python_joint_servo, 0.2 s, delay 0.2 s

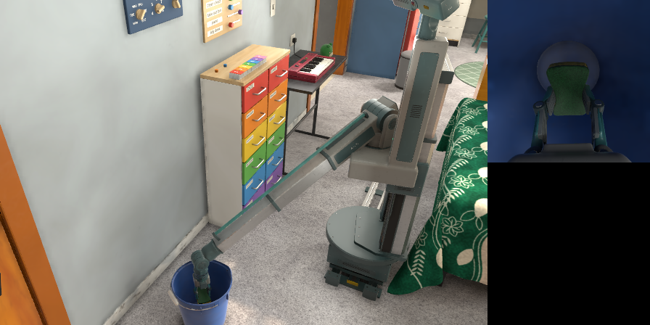R joints -40 58 292 292 0 -59 95, 733 569 142, 0 0 -100, -83 -56 0, 45. Torso joints 428. Base. Camera 167 1801 1740, 24 -81 -53, -96 -28 0
arm.servo_j([-0.695, 1.019, 0.292, 0.292, -0.001, -1.021, 1.666])
arm.gripper.move(0.045)
torso.move(0.428)
base.move(0.000, 0.000, 0.000)

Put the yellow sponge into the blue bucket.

arm.servo_j([-0.695, 1.017, 0.293, 0.293, -0.001, -1.019, 1.666])
arm.gripper.move(0.043)
torso.move(0.382)
